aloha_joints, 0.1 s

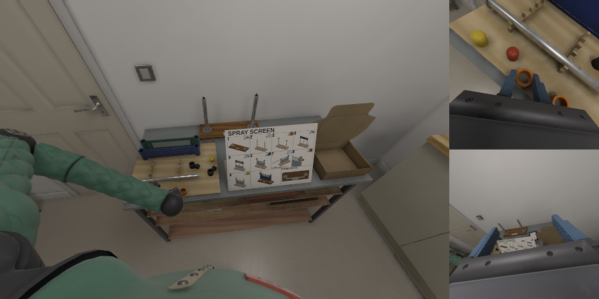R joints 31 64 34 124 -88 87 17, 538 -536 1616, 86 41 -31, 39 -91 -12, 110. L joints 67 56 -126 129 9 -96 -37, 482 354 827, 50 50 -71, 70 -71 0, 33. Torso joints 842. Base. Head 8 48. Camera 138 9 1599, 66 10 -75, 14 -99 0
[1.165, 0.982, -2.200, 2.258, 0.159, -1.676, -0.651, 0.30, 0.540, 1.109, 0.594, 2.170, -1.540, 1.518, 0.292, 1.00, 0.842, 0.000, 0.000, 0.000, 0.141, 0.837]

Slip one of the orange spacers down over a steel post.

[1.168, 0.985, -2.199, 2.264, 0.162, -1.679, -0.654, 0.00, 0.540, 1.108, 0.595, 2.170, -1.540, 1.519, 0.292, 1.00, 0.842, 0.000, 0.000, 0.000, 0.138, 0.837]
